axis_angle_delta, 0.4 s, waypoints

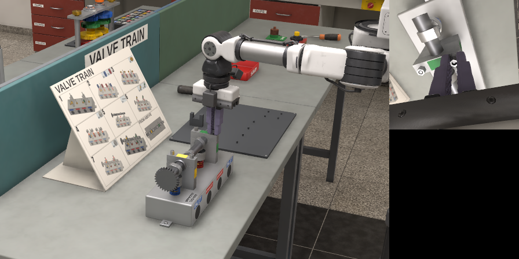R 601 272 1015, 0 -1 -100, -99 14 0, 9. Base. Camera 146 1753 1671, 30 -87 -39, -94 -34 3

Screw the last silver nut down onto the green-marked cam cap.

position: -0.1 0.0 0.0; rotation: 0.00 -0.01 -1.00 51.9; gripper: 0.0
base: 0.0 0.0 0.0
